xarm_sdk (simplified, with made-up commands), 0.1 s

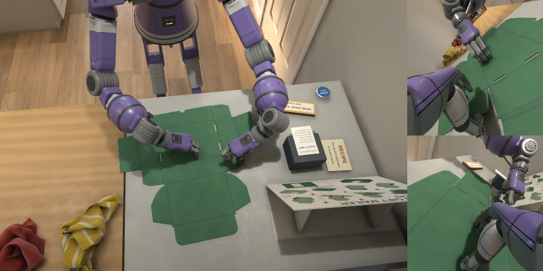R 498 -40 16, 1 1 -100, 12 99 1, 75, tips 16 -1 124, 21 91 125, 5 88 124, -12 93 122. L 575 148 28, 16 -9 -98, -12 99 -11, 33, tips 15 -13 108, 16 -78 108, 6 -44 75, -10 -40 66. Base. Camera 963 -50 1030, -45 9 -89, 21 98 -1
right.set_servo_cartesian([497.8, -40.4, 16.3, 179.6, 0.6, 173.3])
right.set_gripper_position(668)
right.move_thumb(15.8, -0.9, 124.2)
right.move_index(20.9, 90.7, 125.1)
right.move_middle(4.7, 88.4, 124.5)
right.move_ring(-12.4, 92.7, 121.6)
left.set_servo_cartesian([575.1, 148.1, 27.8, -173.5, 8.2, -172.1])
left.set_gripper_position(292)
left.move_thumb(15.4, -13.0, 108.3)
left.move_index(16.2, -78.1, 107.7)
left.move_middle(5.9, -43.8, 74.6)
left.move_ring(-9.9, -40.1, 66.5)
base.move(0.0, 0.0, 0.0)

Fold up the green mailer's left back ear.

right.set_servo_cartesian([496.0, -43.2, -0.6, 180.0, 0.1, 173.4])
right.set_gripper_position(646)
right.move_thumb(14.8, 4.1, 124.7)
right.move_index(21.7, 91.0, 125.3)
right.move_middle(3.6, 91.7, 125.5)
right.move_ring(-12.5, 92.8, 121.7)
left.set_servo_cartesian([576.1, 134.2, 40.6, -173.2, 7.9, -172.1])
left.set_gripper_position(146)
left.move_thumb(16.9, -17.9, 105.9)
left.move_middle(5.9, -43.9, 74.7)
left.move_ring(-9.9, -40.1, 66.6)
